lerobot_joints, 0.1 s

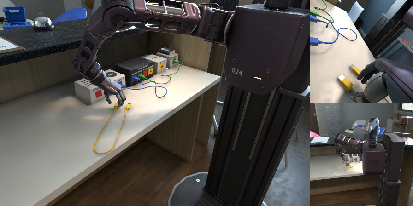R joints 105 24 140 85 29 67 -23, 282 -434 790, -7 -7 -100, -72 69 0, 27, tips 13 20 105, 18 59 106, 3 59 105, -11 60 102, -23 61 92. Torso joints 602. Base. Camera 741 229 1257, -62 -59 -51, -71 71 4
{"j1.pos": 104.8, "j2.pos": 24.1, "j3.pos": 139.9, "j4.pos": 84.7, "j5.pos": 29.4, "j6.pos": 67.2, "j7.pos": -22.7, "grip.pos": 33, "thumb_x.pos": 12.6, "thumb_y.pos": 19.9, "thumb_z.pos": 104.5, "index_x.pos": 17.6, "index_y.pos": 59.2, "index_z.pos": 105.8, "middle_x.pos": 3.2, "middle_y.pos": 59.0, "middle_z.pos": 105.5, "ring_x.pos": -10.8, "ring_y.pos": 59.6, "ring_z.pos": 102.3, "little_x.pos": -23.3, "little_y.pos": 60.9, "little_z.pos": 91.5, "t1.pos": 601.7, "forward.pos": 0.0, "left.pos": 0.0, "turn_left.pos": 0.0}

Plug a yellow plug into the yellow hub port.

{"j1.pos": 100.1, "j2.pos": 24.6, "j3.pos": 139.6, "j4.pos": 82.2, "j5.pos": 33.1, "j6.pos": 67.3, "j7.pos": -25.2, "grip.pos": 33, "thumb_x.pos": 12.9, "thumb_y.pos": 19.2, "thumb_z.pos": 104.6, "index_x.pos": 17.6, "index_y.pos": 59.0, "index_z.pos": 106.0, "middle_x.pos": 3.2, "middle_y.pos": 58.8, "middle_z.pos": 105.4, "ring_x.pos": -10.9, "ring_y.pos": 59.7, "ring_z.pos": 102.3, "little_x.pos": -23.9, "little_y.pos": 60.2, "little_z.pos": 92.3, "t1.pos": 601.2, "forward.pos": 0.0, "left.pos": 0.1, "turn_left.pos": 0.0}
